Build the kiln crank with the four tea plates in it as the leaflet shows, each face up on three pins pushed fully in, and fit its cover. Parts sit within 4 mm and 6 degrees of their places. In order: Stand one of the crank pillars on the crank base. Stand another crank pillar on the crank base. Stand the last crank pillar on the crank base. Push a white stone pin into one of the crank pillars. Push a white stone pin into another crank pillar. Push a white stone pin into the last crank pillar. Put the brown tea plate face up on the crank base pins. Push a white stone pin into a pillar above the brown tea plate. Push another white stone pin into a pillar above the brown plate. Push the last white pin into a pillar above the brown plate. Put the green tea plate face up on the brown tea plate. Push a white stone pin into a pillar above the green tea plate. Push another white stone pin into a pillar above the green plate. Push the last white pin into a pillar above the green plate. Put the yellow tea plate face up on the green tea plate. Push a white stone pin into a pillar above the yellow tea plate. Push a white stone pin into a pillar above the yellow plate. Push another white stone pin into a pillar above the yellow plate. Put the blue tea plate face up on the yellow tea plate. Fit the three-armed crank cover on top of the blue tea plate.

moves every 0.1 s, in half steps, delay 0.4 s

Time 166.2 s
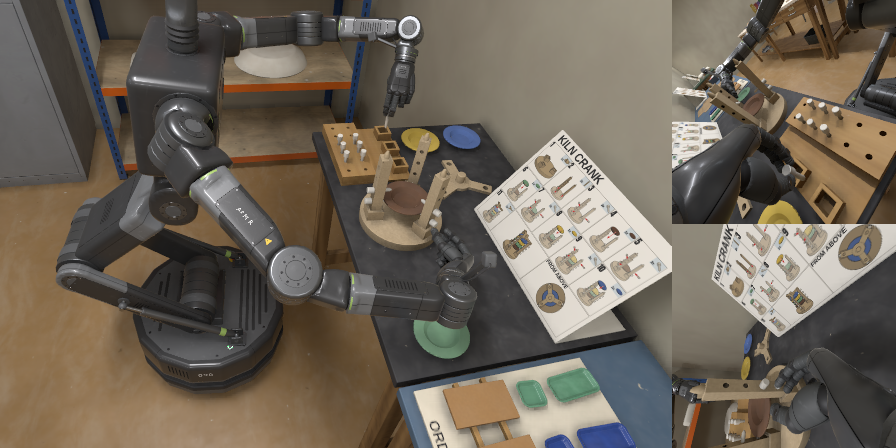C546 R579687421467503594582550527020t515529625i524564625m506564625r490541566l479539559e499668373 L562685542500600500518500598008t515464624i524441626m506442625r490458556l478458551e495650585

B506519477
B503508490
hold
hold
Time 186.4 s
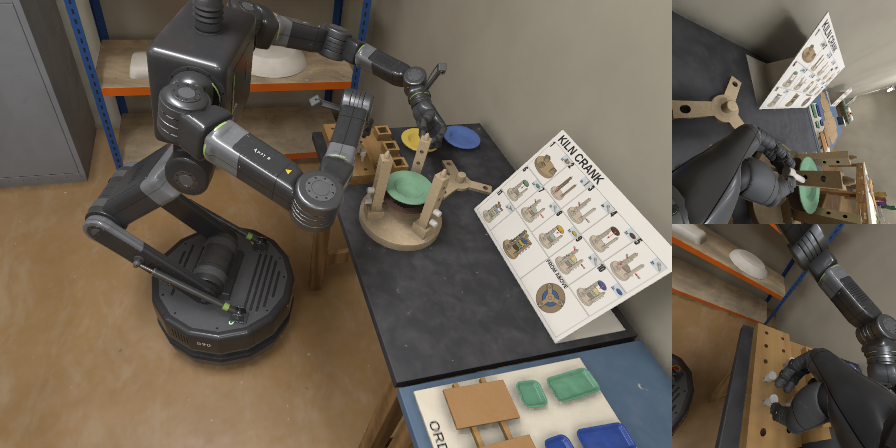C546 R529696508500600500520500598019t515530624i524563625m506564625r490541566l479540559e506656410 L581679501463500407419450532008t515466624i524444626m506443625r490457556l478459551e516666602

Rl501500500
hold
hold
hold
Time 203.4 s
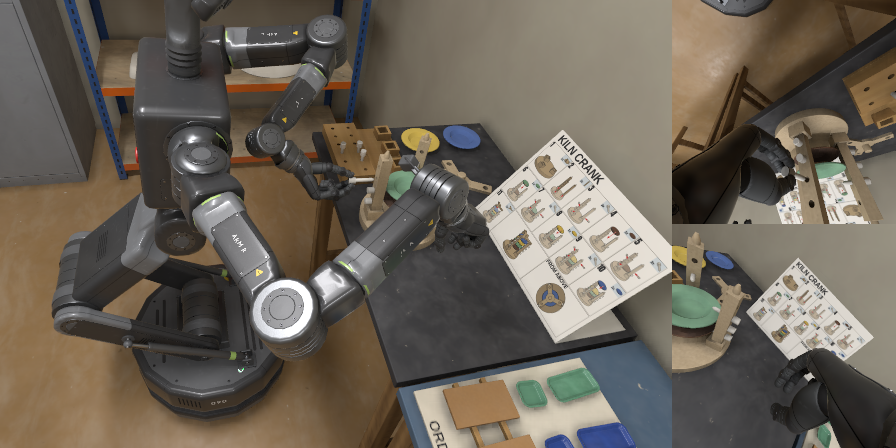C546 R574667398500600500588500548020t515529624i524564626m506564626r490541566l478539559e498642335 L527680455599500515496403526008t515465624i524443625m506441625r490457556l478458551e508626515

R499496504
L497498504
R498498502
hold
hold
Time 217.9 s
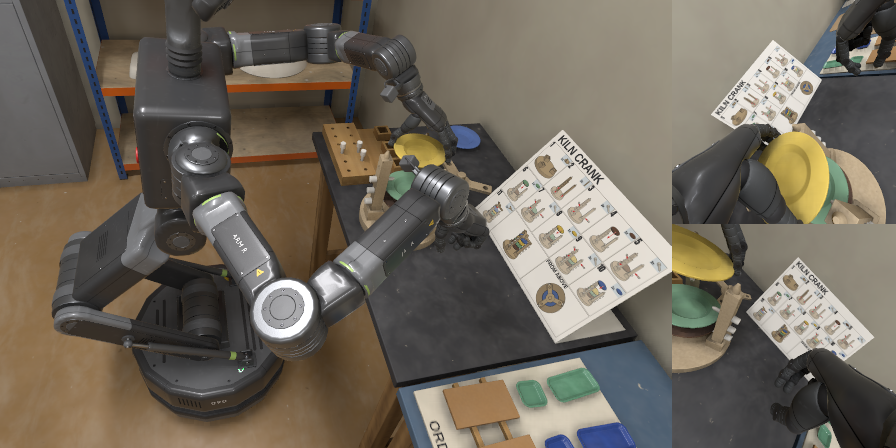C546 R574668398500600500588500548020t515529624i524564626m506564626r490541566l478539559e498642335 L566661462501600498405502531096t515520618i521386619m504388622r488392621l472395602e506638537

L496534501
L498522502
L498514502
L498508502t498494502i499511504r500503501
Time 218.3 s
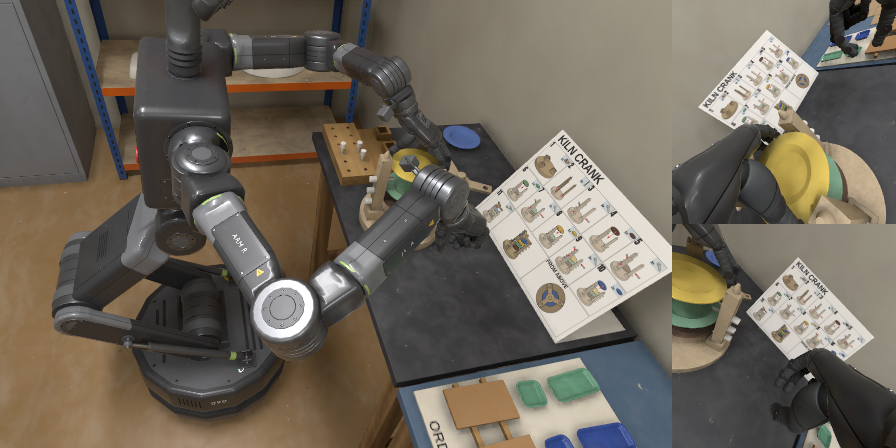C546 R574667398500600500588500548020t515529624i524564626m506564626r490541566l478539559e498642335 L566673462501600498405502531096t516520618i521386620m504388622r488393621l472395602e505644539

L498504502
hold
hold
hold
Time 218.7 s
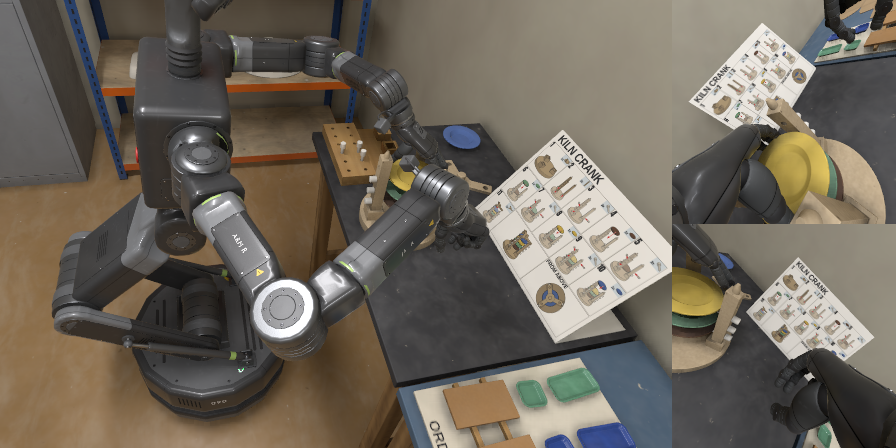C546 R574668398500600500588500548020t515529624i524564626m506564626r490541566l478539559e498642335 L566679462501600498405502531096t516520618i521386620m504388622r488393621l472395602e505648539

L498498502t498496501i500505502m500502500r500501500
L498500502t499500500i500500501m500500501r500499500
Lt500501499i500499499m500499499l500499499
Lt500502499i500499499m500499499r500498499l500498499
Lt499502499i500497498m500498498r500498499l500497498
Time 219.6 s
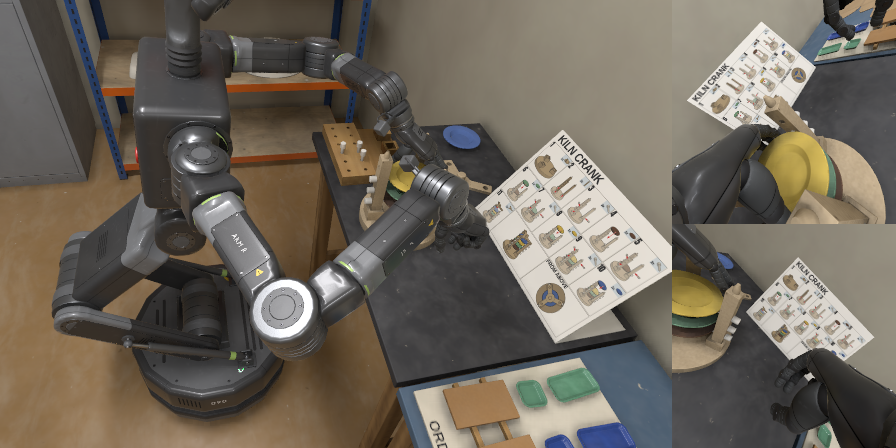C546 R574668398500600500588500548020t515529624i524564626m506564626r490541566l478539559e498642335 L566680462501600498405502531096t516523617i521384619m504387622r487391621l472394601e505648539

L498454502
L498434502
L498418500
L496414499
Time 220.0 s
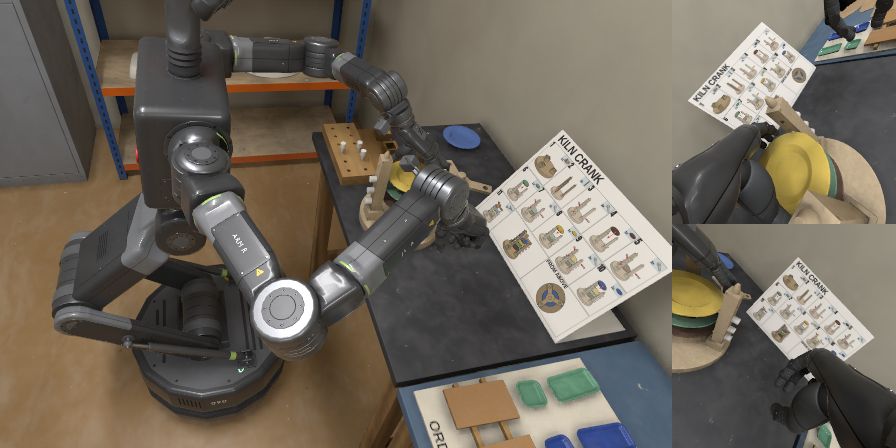C546 R574668398500600500588500548020t515529624i524564626m506564626r490541566l478539559e498642335 L566679462501600498405502531096t519528614i521379615m504380617r487384616l472387596e505648539

L496422501e502452488
L498442502e499462494
L498464502
L498482502
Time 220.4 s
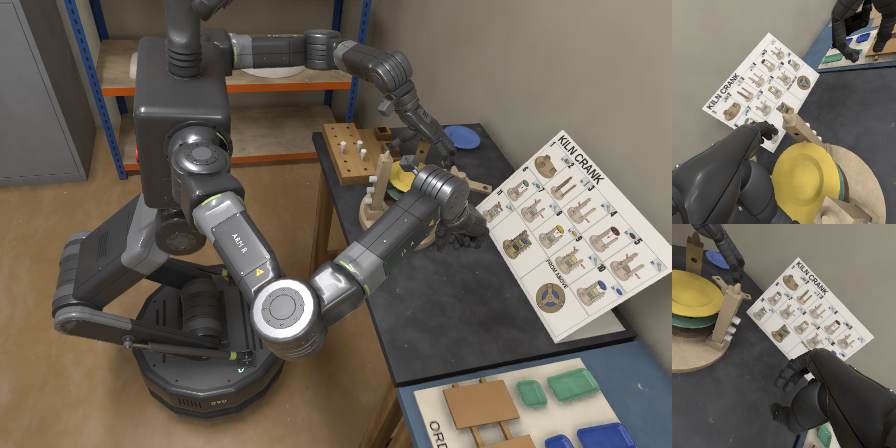C546 R574668398500600500588500548020t515529624i524564626m506564626r490541566l478539559e498642335 L566666462501600498405502531096t515527614i521379615m504378616r487378612l472382592e505641538

hold
hold
hold
Li500501501
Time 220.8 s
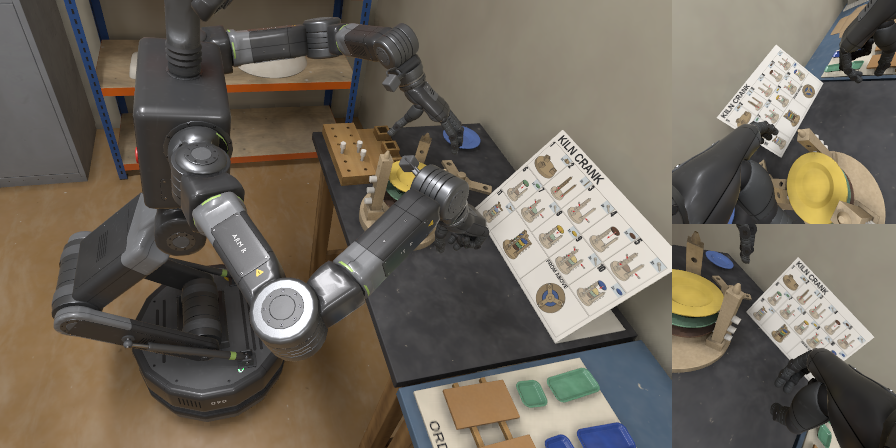C546 R574668398500600500588500548020t515529624i524564626m506564626r490541566l478539559e498642335 L566653462501600498405502531096t515527614i521379615m504378616r487378612l472382592e506633536

Lt500497503i501504504m500503502r500509504l500501501
Lt500492506i502510507m501507505r500544504l501522513
Lt499488507i503510506m502512507r502574480l505557510
Lt503489506i502511506m502512507r503566455l507573481
Lt501492503r504534453l506552455
Ll504521461
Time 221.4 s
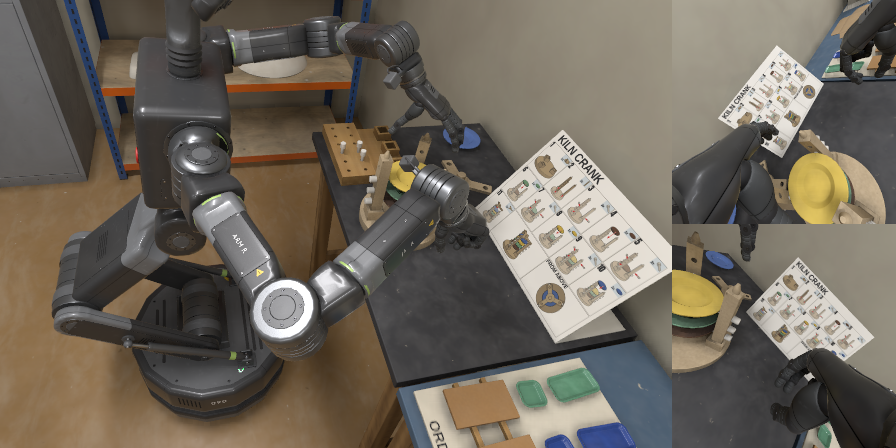C546 R574668398500600500588500548020t515529624i524564626m506564626r490541566l478539559e498642335 L566653462501600498405502531096t515527615i521380616m504379617r487380613l472383592e506632536

Ll501502482
Lt499500500
Ll500499498 B497502504
B488509516
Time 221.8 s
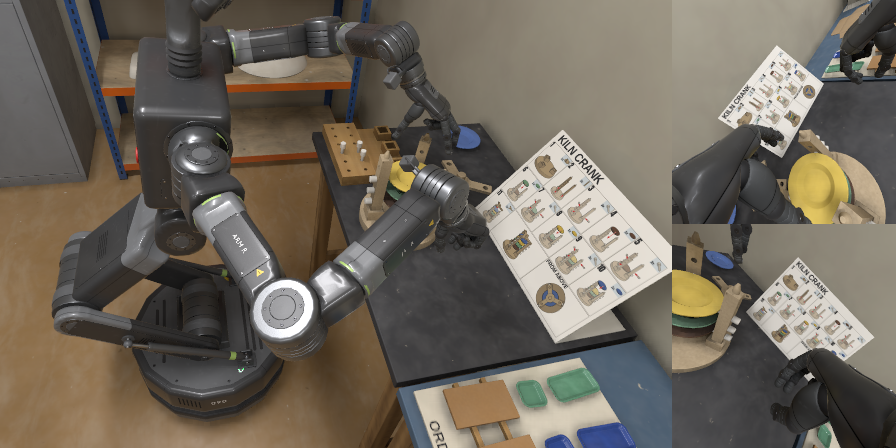C546 R574668398500600500588500548020t515529624i524564626m506564626r490541566l478539559e498642335 L566653462501600498405502531096t516514623i524392624m506392625r490459575l478460579e506632536

B475519531
Ll501500499 B466525543
B463527547
B467524542
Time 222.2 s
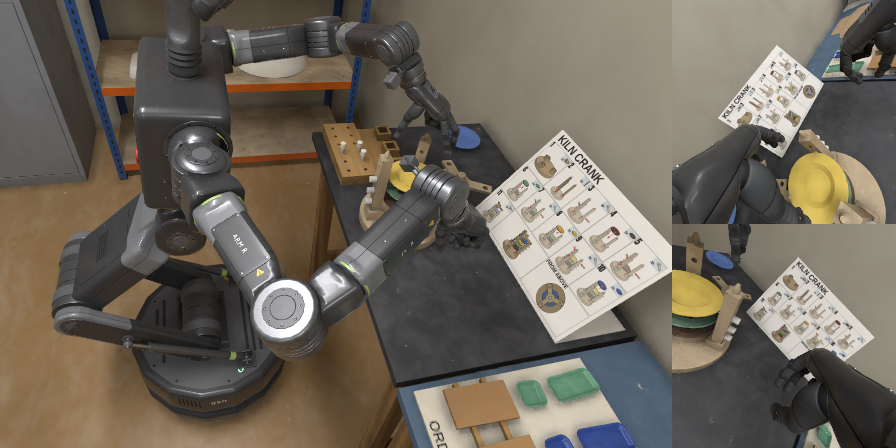C546 R574668399500600500587500549020t515529624i524564626m506564626r490541566l478539559e498642336 L566653463501600498405501531096t515512623i524394624m506393625r490460567l478461561e505632536

R507504495500500500500 Lr500499499 B477517529
hold
hold
hold
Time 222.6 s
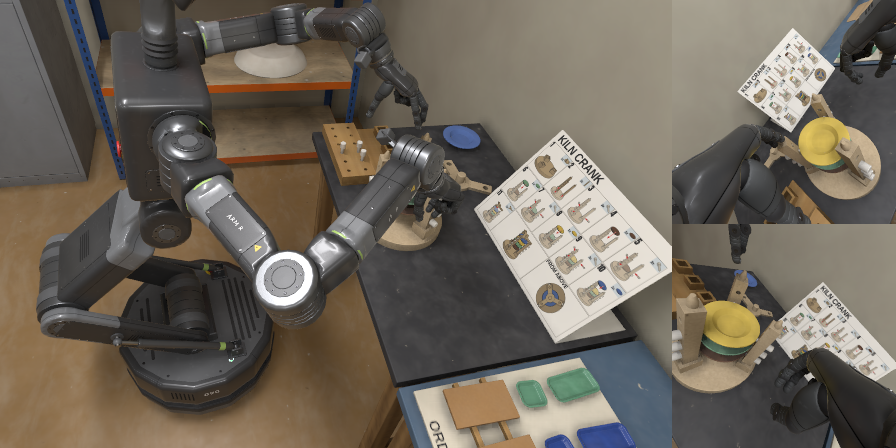C546 R564667423500600500581500559020t515529624i524564626m506564626r490541566l478539559e497642350 L548652485502600498402502520096t515512623i524394624m506393625r490460567l479461560e480632551

hold
hold
hold
hold
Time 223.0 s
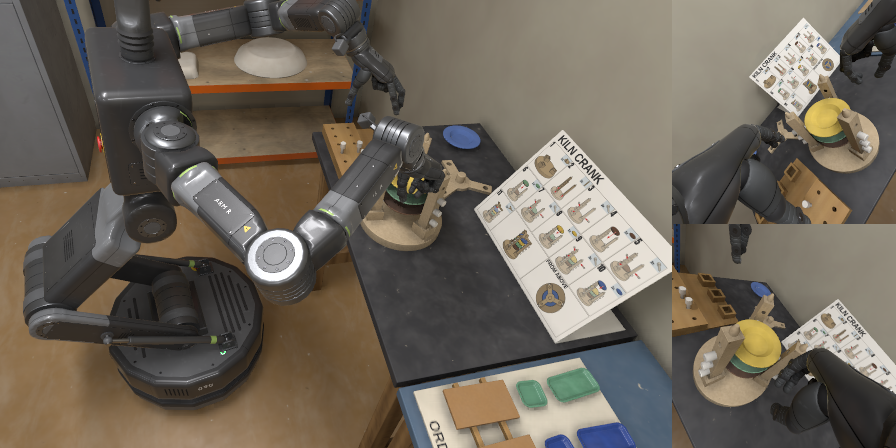C546 R559667431500600500578500563020t515529624i524564626m506564626r490541566l478539559e495642357 L540652493502600498401502515096t515512623i524394624m506393625r490460566l479461559e468632555

hold
hold
hold
hold
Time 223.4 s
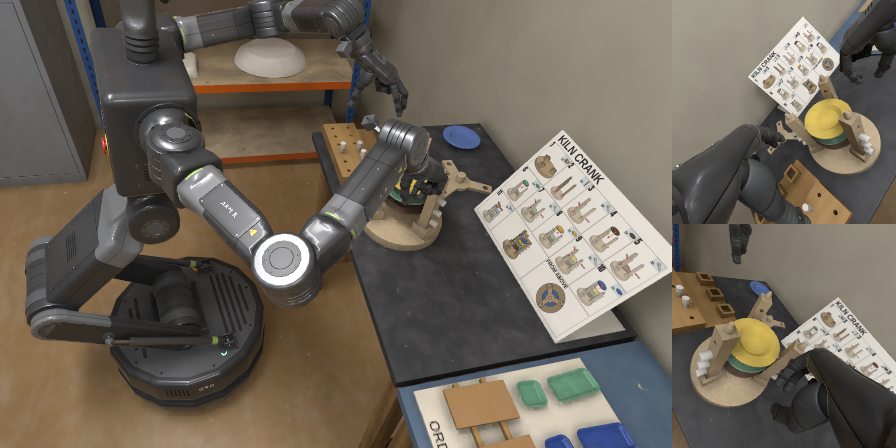C546 R559667432500600500578500563020t515529624i524564626m506564626r490541566l478539559e496642356 L541652493502600498401502515096t515512623i524394624m506393625r490460566l479461559e469632555

hold
hold
hold
hold
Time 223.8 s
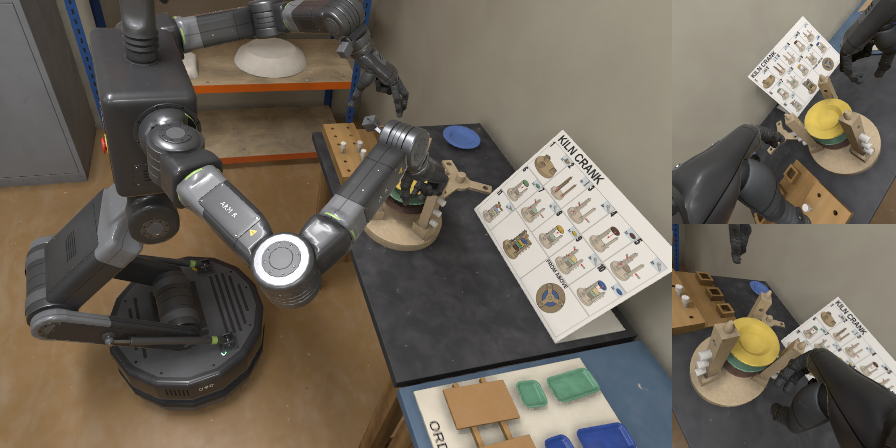C546 R560668431500600500578500563020t515529624i524564626m506564626r490541566l478539559e496642357 L541653493501600498401501515096t515512623i524394624m506393625r490460566l479461559e469632555

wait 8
L493510509500512500500t500494502i500505501m500502500
L487526520500528500500t500487502i500510501m500508500
L478552539500550500500t500484501i500514501m500512500
L468572552502572500500i500512500m500512500
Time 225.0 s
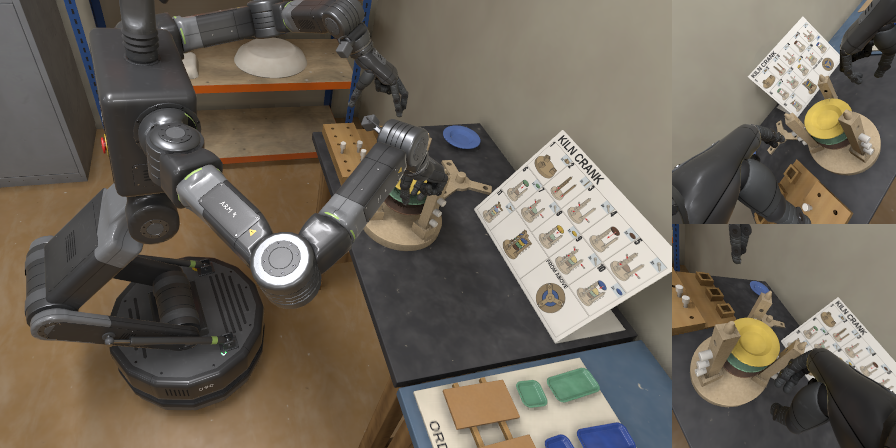C546 R560667431500600500578500563020t515529624i524564626m506564626r490541566l478539559e496642357 L541653493501600498401502515096t515512623i524394624m506393625r490460566l479461559e469632555

L463586561502586500500t500491500i500512500m500512500
L463590563500592500500t500489500i500511500m500512500
L465590562500590500500t500486500i500512500m500512500
L465586558502586500500t500488500i500512500m500512500
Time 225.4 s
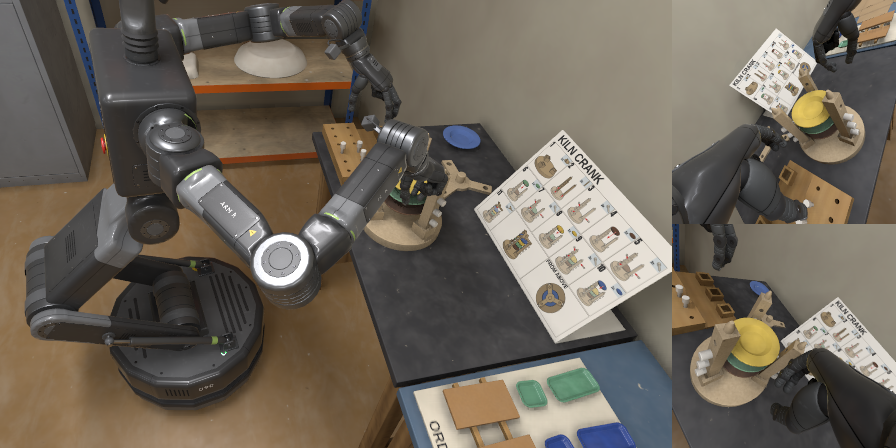C546 R560667431500600500578500563020t515529624i524564626m506564626r490541566l478539559e496642357 L538661499501600499409501542078t515498625i524407626m506403625r490460566l479461559e466639562

L471568546502570498500t500490500i500512500m500512500
L481544532500548500500t500491500i500511500m500512500
L490522517500526500500t500491500i500506500m500511500
Lt500496500i500504500m500506500
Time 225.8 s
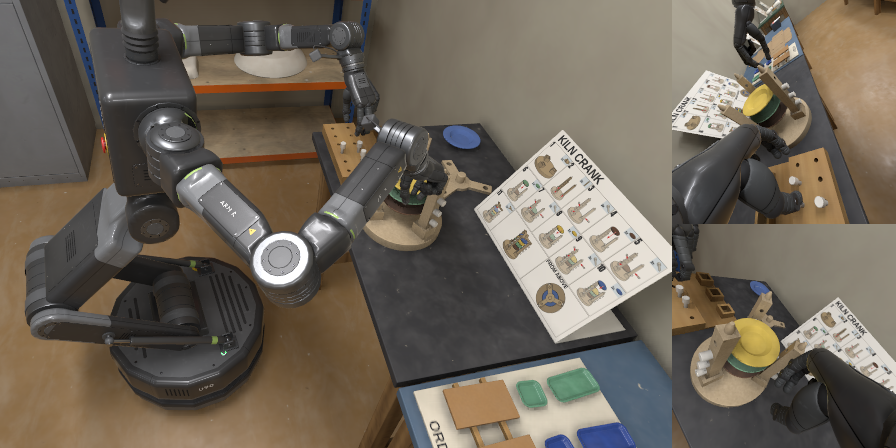C546 R560667432500600500578500563020t515529624i524564626m506564626r490541566l478539559e496642356 L530681512500600499455501589049t515484625i524422626m506418625r490460566l479461559e458655570

Lt500500499m500501500
Lt500495499i499504499m500503499
Lt500500499i500501500m500501500
L498502502t500496499i500502499m500503499
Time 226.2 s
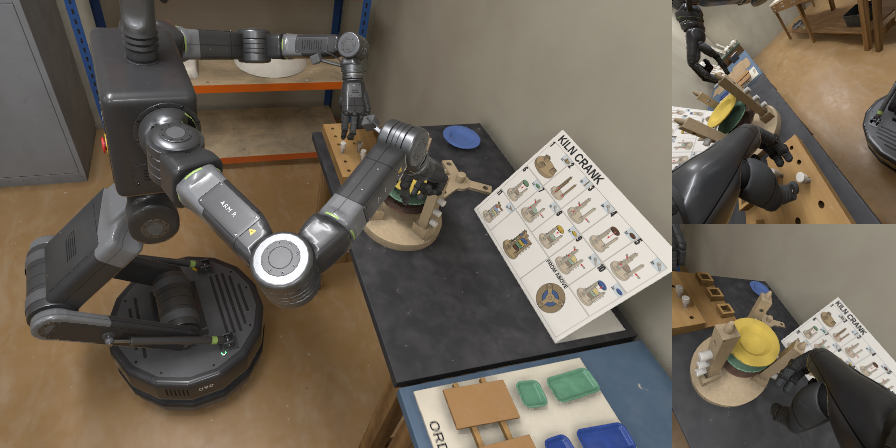C546 R560667431500600500578500563020t515529624i524564626m506564626r490541566l478539559e496642356 L527690518500600499485501599025t515473625i524434626m506433626r490460566l479461559e457660569

L498510502t500500501i500499500m500500501
L498520502t500500501m500499500
L498528502502500500500
L496530501e498508500
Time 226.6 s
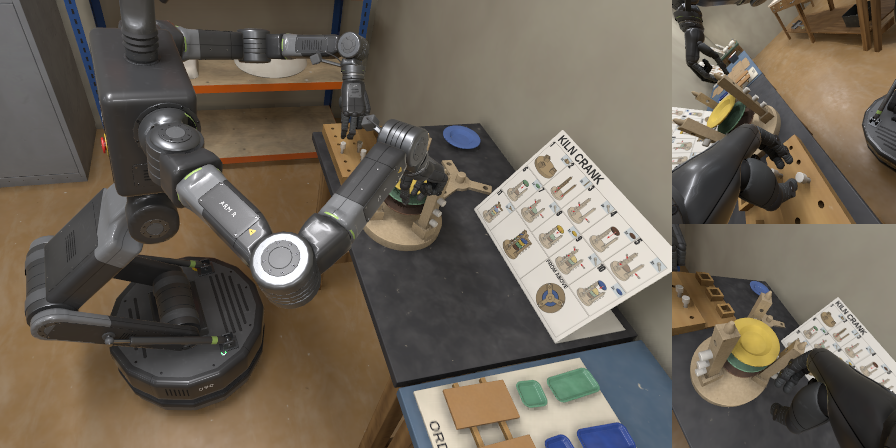C546 R560667431500600500578500563020t515529624i524564626m506564626r490541566l478539559e496642356 L527690518500600500485500599020t515471624i524436625m506435625r490460566l479461559e457660569

L496526499e496508501
L498520502m500501500e498508500
L498512502
L498506502
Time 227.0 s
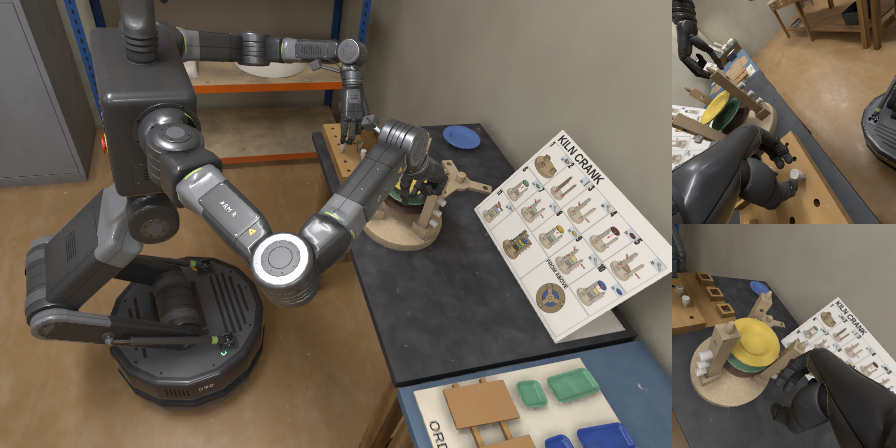C546 R560667431500600500578500563020t515529624i524564626m506564626r490541566l478539559e496642356 L527695518500600501485499599020t515471624i523436625m506435625r490460566l479461559e457662569

hold
hold
Lt500499500
L498498502t500495500i500504500m500505500
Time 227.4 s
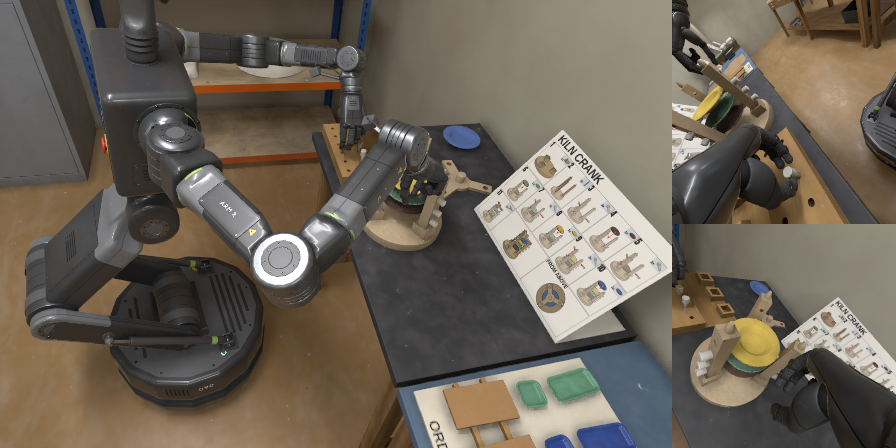C546 R560667431500600500578500563020t515529624i524564626m506564626r490541566l478539559e496642356 L527700518500600501485499599020t515471625i523436625m506435625r490460566l479461559e456664569

L498498502498500498500t500495500
Lt500495500i500504500m500505500
L498498502t500495500i500504500m500505500
Lt500500499i500504500m500505500
Lt500497499i500501500m500501499
Lt500492497i499501499m500501498r500500499l500500499
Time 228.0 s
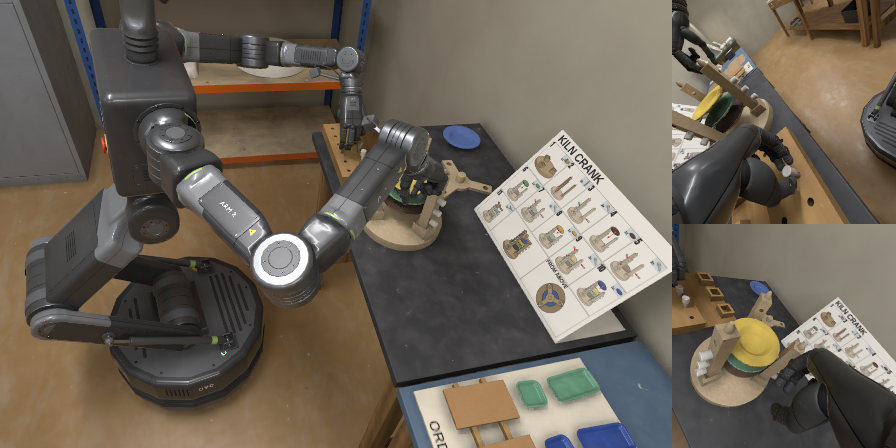C546 R560667431500600500578500563020t515529624i524564626m506564626r490541566l478539559e496642356 L527700518500600500485500599013t515467625i524439625m506439625r490460566l479461559e456664569

L498498502t501488497i499502499m500502498r500500497l500500497
L498490502t501491498l501500497
L496480499i499505498r500500497
L493466495501502496500m500504498r500500497l501499498
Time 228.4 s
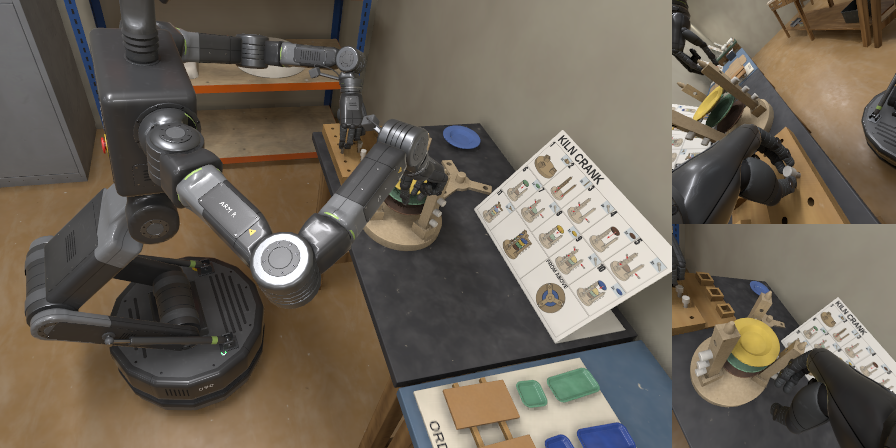C546 R560667431500600500578500563020t515529624i524564626m506564626r490541566l478539559e496642356 L527700518501600500485500599010t515467625i524441626m506443626r490460566l479461559e456664570

L484454486503504490500l500500498
L467448465512506475500r500500497l500500498
L452448441518510460500l500500498
L441454415526516445500i500504499m500503499r500499497l500499498
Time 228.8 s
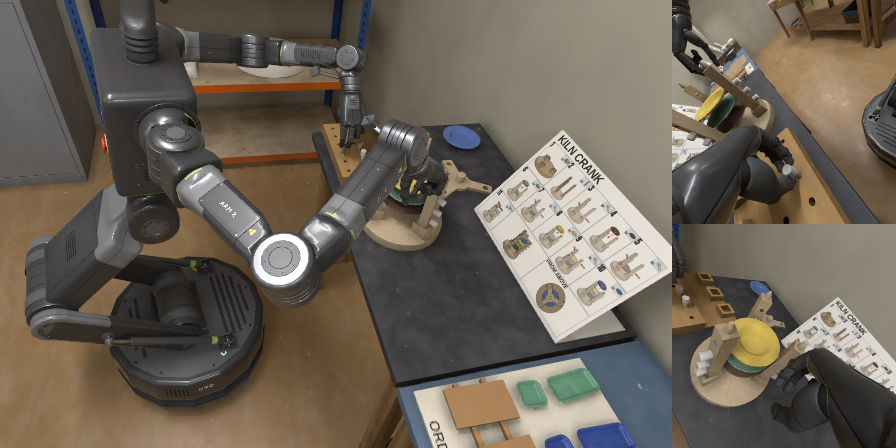C546 R560667431500600500578500563020t515529624i524564626m506564626r490541566l478539559e496642356 L527698518501600500485500599008t515464624i523440625m506441625r490460563l479461556e456664570

L442460397530520434500
L452464382533522424500
L465464376534524420500r500499498l500499499
L488464375534524418500
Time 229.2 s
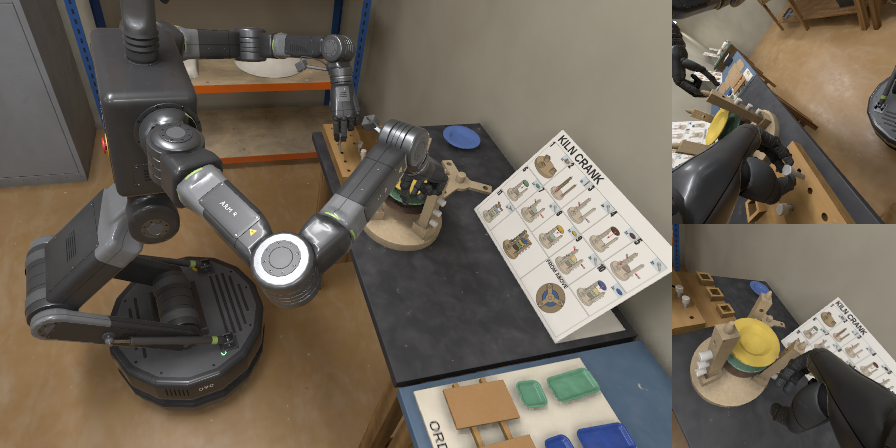C546 R560667432500600500578500563020t515529624i524564626m506564626r490541566l478539559e496642356 L522688511519598508489494599008t515464624i523440625m506442625r490460560l479460554e453661574

L507464380534524420500
L524468388533522426500r499499499l500499499
L538476406528518433500
L542490431522514449500
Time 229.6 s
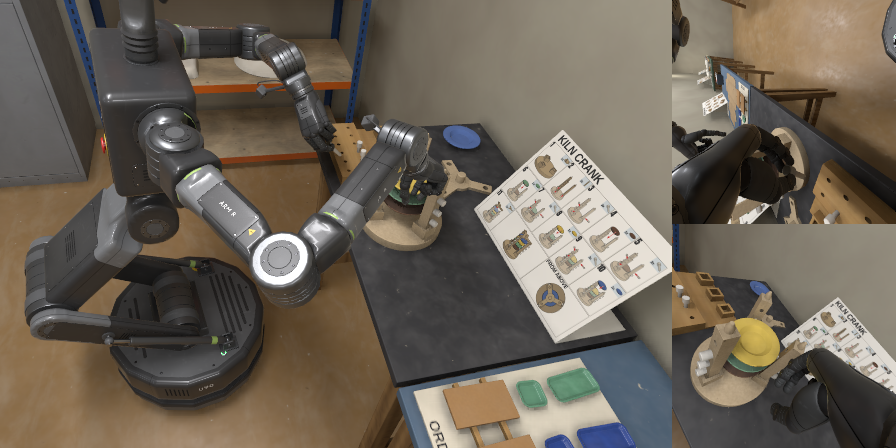C546 R560667431500600500578500563020t515529624i524564626m506564626r490541566l478539559e496642356 L514679486569569522496473596008t516464624i524440625m507442625r490459557l478459552e458658569

L538500459515510468500
L529506484506504485500
L516508500503500494500
L506504503
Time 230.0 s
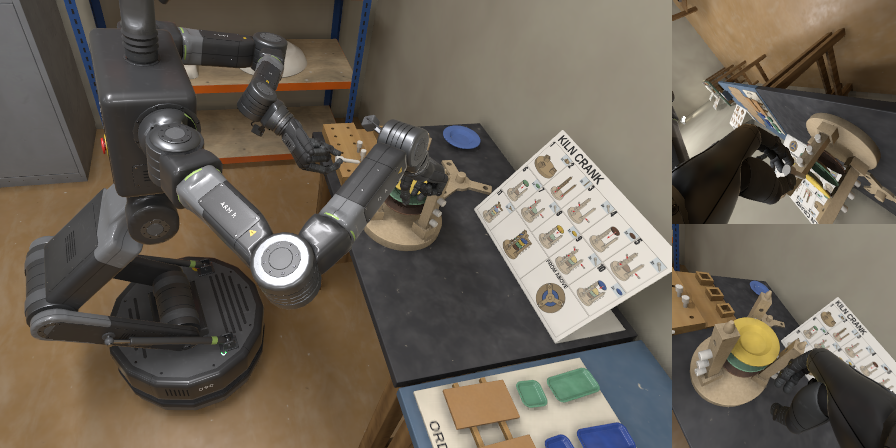C546 R560667431500600500578500563020t515529624i524564626m506564626r490541566l478539559e496642357 L520671462597516519490454588008t516464624i524440625m507441625r490458556l478458551e470656550

hold
L500498502
hold
hold
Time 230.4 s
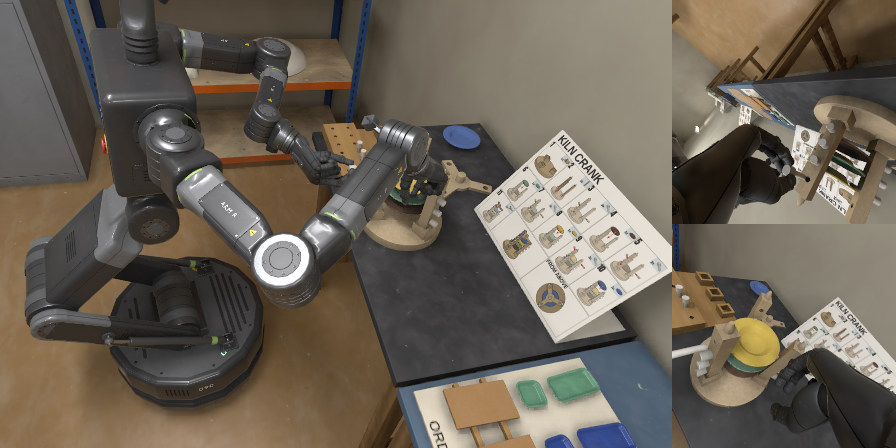C546 R560667432500600500578500563020t515529624i524564626m506564626r490541566l478539559e496642357 L526671456599500516487450586008t516464624i524440625m507441625r490458556l478458551e472657545

hold
L498498502500502498500
L497498504501502496500
L499496504501502496500
L501496504501500496500e500494500
L505498505e500494500
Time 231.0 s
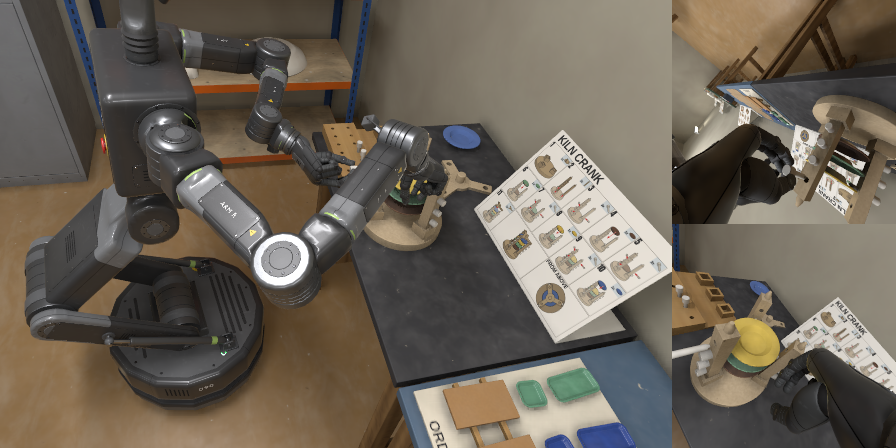C546 R560667431500600500578500563020t515529624i524564626m506564626r490541566l478539559e496642357 L527672456599500516487450586008t516464624i524440625m507442625r490458556l478458551e472657545

L510498503500500498500e500496500
L516498504
L521498505
L525498506
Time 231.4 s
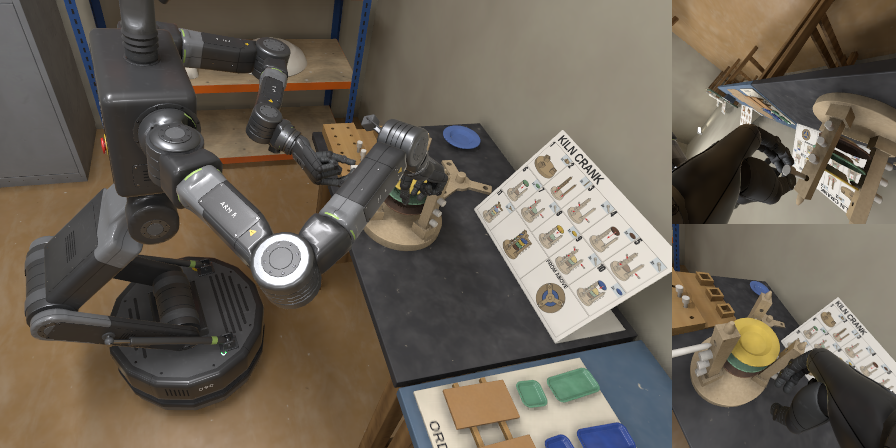C546 R560667431500600500578500563020t515529624i524564626m506564626r490541566l478539559e496642357 L527671456599498515486450585008t516464624i524440625m507441625r490458556l478458551e471657546

L529496506
L529496506
L527498506
L520498505
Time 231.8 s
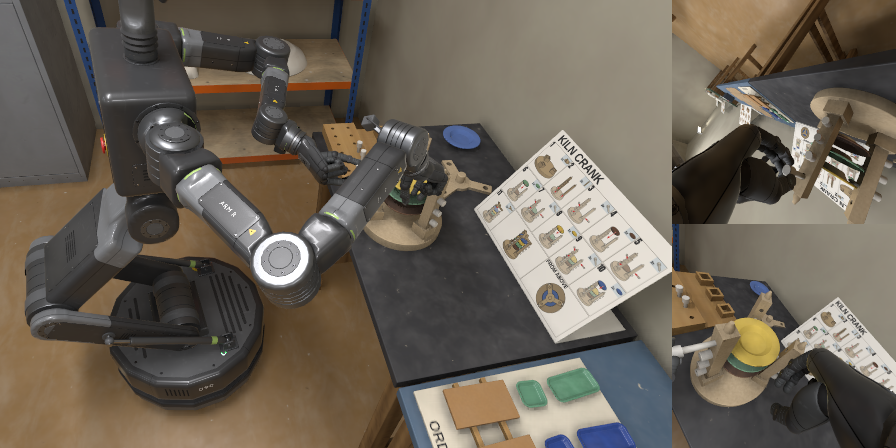C546 R560667431500600500578500563020t515529624i524564626m506564626r490541566l478539559e496642357 L531672457599497515486450585008t516464624i524440625m507442625r490458556l478458551e471656546

L512498504
hold
hold
hold
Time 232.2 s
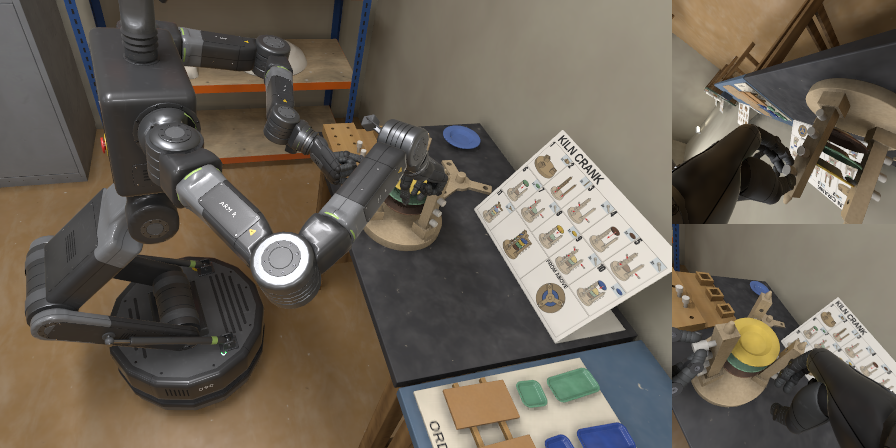C546 R560667431500600500578500563020t515529624i524564626m506564626r490541566l478539559e496642357 L538671458599497515486450585008t516464624i524440625m507442625r490458556l478458551e471656546

R495486509 L500498502t500496499i499503499m500502500
R493470521 Lt500499500i500499500m500501500
R488446541500498500500 L500498502t500501500m500499500
R486428559500496500500 Lt500501500i500498500m500498500
